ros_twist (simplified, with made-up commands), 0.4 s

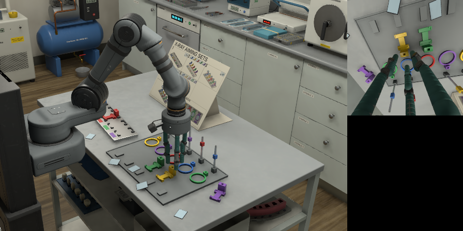R 420 -232 57, 1 -1 -100, -49 87 -1, 42. Base. Camera -405 -1285 951, 54 70 -47, 80 -60 2

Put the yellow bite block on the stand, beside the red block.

twist: {linear: {x: 0.000, y: 0.002, z: -0.046}, angular: {x: 0.00, y: 0.00, z: 0.00}}
gripper: {position: 0.042}
cmd_vel: {linear: {x: 0.000, y: 0.000}, angular: {z: 0.000}}
